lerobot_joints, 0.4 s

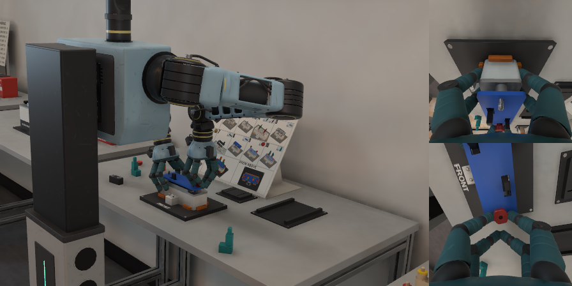R joints 80 20 -105 114 -106 78 -74, 329 -8 916, 0 0 -100, 98 -17 1, 18, tips 17 -17 130, 19 18 132, -19 4 128, -19 -5 128. L joints 70 62 -107 125 -111 49 66, 333 142 868, 1 -34 -94, 100 1 0, 52, tips 18 34 131, 19 -34 131, -19 -34 131, -19 34 131. Torso joints 771. Base. Camera -663 -1141 1422, 66 71 -25, 74 -67 4
{"right_j1.pos": 80.1, "right_j2.pos": 20.2, "right_j3.pos": -104.6, "right_j4.pos": 113.6, "right_j5.pos": -106.4, "right_j6.pos": 77.8, "right_j7.pos": -73.5, "right_grip.pos": 16, "right_thumb_x.pos": 17.1, "right_thumb_y.pos": -16.6, "right_thumb_z.pos": 130.4, "right_index_x.pos": 18.6, "right_index_y.pos": 17.7, "right_index_z.pos": 131.7, "right_middle_x.pos": -18.6, "right_middle_y.pos": 4.1, "right_middle_z.pos": 127.8, "right_ring_x.pos": -18.6, "right_ring_y.pos": -5.2, "right_ring_z.pos": 127.6, "left_j1.pos": 70.3, "left_j2.pos": 62.4, "left_j3.pos": -107.4, "left_j4.pos": 124.6, "left_j5.pos": -110.6, "left_j6.pos": 49.3, "left_j7.pos": 65.5, "left_grip.pos": 46, "left_thumb_x.pos": 17.9, "left_thumb_y.pos": 34.2, "left_thumb_z.pos": 131.2, "left_index_x.pos": 18.6, "left_index_y.pos": -33.6, "left_index_z.pos": 130.9, "left_middle_x.pos": -18.6, "left_middle_y.pos": -33.9, "left_middle_z.pos": 130.7, "left_ring_x.pos": -18.6, "left_ring_y.pos": 34.1, "left_ring_z.pos": 131.2, "t1.pos": 771.2, "forward.pos": 0.0, "left.pos": 0.0, "turn_left.pos": 0.0}

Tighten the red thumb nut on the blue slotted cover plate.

{"right_j1.pos": 80.2, "right_j2.pos": 20.1, "right_j3.pos": -104.6, "right_j4.pos": 113.4, "right_j5.pos": -106.3, "right_j6.pos": 77.7, "right_j7.pos": -74.0, "right_grip.pos": 23, "right_thumb_x.pos": 17.2, "right_thumb_y.pos": -21.4, "right_thumb_z.pos": 130.6, "right_index_x.pos": 18.6, "right_index_y.pos": 22.5, "right_index_z.pos": 132.0, "right_middle_x.pos": -18.6, "right_middle_y.pos": 8.6, "right_middle_z.pos": 128.1, "right_ring_x.pos": -18.6, "right_ring_y.pos": -10.3, "right_ring_z.pos": 127.9, "left_j1.pos": 70.4, "left_j2.pos": 62.3, "left_j3.pos": -107.3, "left_j4.pos": 124.5, "left_j5.pos": -110.3, "left_j6.pos": 49.4, "left_j7.pos": 65.5, "left_grip.pos": 33, "left_thumb_x.pos": 17.8, "left_thumb_y.pos": 15.1, "left_thumb_z.pos": 127.2, "left_index_x.pos": 19.6, "left_index_y.pos": -2.7, "left_index_z.pos": 120.9, "left_middle_x.pos": -17.6, "left_middle_y.pos": -2.9, "left_middle_z.pos": 121.7, "left_ring_x.pos": -17.6, "left_ring_y.pos": 5.2, "left_ring_z.pos": 124.1, "t1.pos": 771.2, "forward.pos": -0.2, "left.pos": 0.1, "turn_left.pos": 0.0}
